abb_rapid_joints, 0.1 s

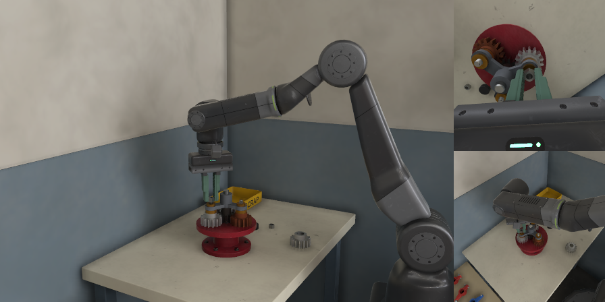R joints -4 33 71 0 76 55, 597 -30 958, 0 0 -100, 78 62 0, 16. Torso joints 349. Base. Camera 103 1085 1347, 36 -91 -21, -93 -37 -1
MoveAbsJ [-3.9,33.2,70.6,-0.2,76.0,55.2], vmax, fine, tool0;
g_MoveTo 16.0;
Set_torso [348.6];
Set_base [0.0,0.0,0.0];

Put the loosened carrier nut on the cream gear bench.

MoveAbsJ [-3.8,33.1,70.5,-0.1,76.2,29.2], vmax, fine, tool0;
g_MoveTo 0.0;
